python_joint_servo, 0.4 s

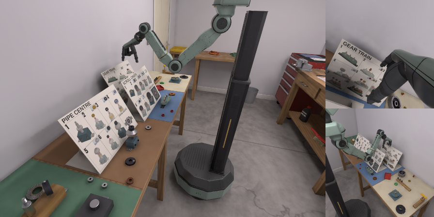R joints -11 37 106 -5 -106 9, 708 122 322, 0 4 -100, 100 -1 0, 73, tips 20 -9 148, 20 114 152, 8 52 90, -14 48 80. Torso joints 748. Base. Camera 23 1312 654, 28 -83 -49, -94 -33 3
arm.servo_j([-0.183, 0.652, 1.846, -0.088, -1.852, 0.160])
arm.gripper.move(0.073)
arm.move_thumb(0.020, -0.009, 0.148)
arm.move_index(0.020, 0.114, 0.152)
arm.move_middle(0.008, 0.052, 0.090)
arm.move_ring(-0.014, 0.048, 0.080)
torso.move(0.748)
base.move(0.000, 0.000, 0.000)

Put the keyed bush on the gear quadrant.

arm.servo_j([0.108, 0.601, 1.805, 0.245, -1.691, 0.274])
arm.gripper.move(0.052)
arm.move_thumb(0.020, 0.009, 0.149)
arm.move_index(0.020, 0.103, 0.150)
arm.move_ring(-0.013, 0.049, 0.080)
